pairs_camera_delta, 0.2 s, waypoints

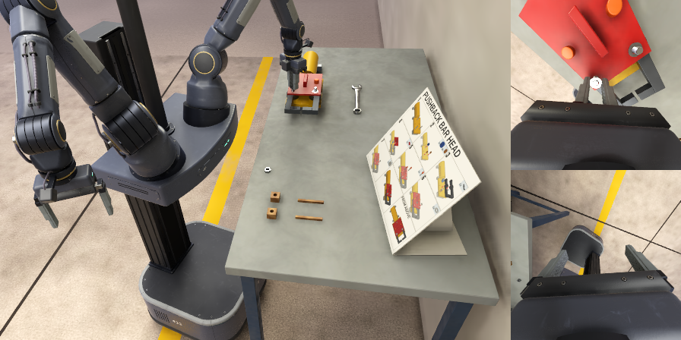R -390 102 899, 7 76 65, -96 22 -16, 110. L 151 -341 1597, 7 76 65, 57 50 -65, 21. Base. Camera 1712, -7 -76 -65

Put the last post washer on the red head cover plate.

R: position x=+0 y=+0 z=+0 | L: position x=+0 y=+4 z=+3 grip=-21
